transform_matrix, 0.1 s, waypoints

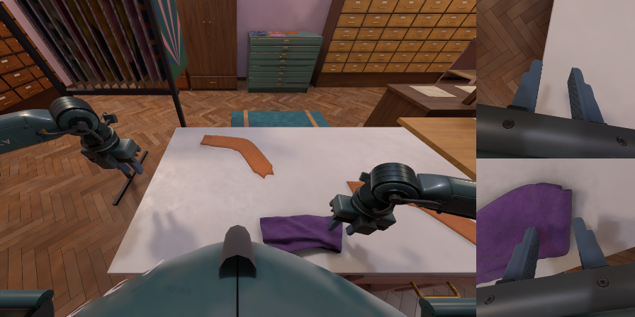R 284 -285 847, 0 1 -100, -24 -97 -1, 38. L 431 322 925, 17 -1 -99, -1 -100 1, 30. Base. Head 0 45. Camera 111 0 1296, 71 0 -71, 0 -100 0
right matrix: 0.971 -0.238 -0.003 0.284 -0.238 -0.971 0.009 -0.285 -0.005 -0.008 -1.000 0.847; gripper: 0.038
left matrix: 0.985 -0.009 0.171 0.431 -0.008 -1.000 -0.007 0.322 0.171 0.005 -0.985 0.925; gripper: 0.030
base: 0.000 0.000 0.000
head: -0.002 0.787

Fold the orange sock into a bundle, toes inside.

right matrix: 0.972 -0.233 -0.013 0.292 -0.233 -0.973 0.006 -0.280 -0.014 -0.003 -1.000 0.862
left matrix: 0.984 -0.005 0.176 0.439 -0.004 -1.000 -0.005 0.317 0.176 0.004 -0.984 0.924
base: -0.001 -0.001 0.000
